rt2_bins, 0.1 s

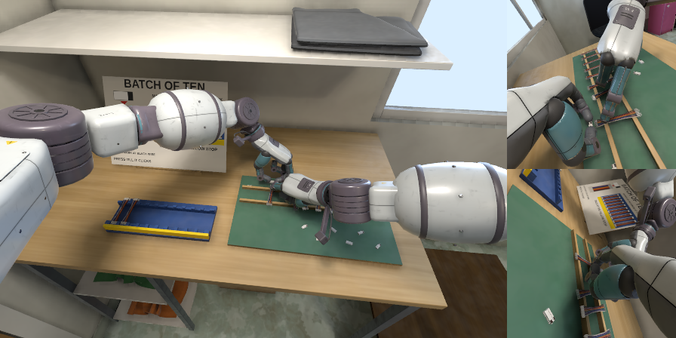R 667 -135 26, 41 -13 -90, 62 76 18, 0, tips 44 96 117, 39 137 149, 7 50 80. L 740 -67 18, -20 6 -98, 3 100 5, 4, tips 24 -39 134, 27 -71 136, 9 -56 79. Base. Head 0 46. Camera 202 0 631, 70 0 -72, 0 -100 0

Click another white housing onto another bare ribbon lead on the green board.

0 128 128 126 128 128 128 255 128 128 128 128 128 128 128 128 128 128 128 128 128 128 128 254 128 128 128 128 128 128 128 128 128 128 128 128 128 128
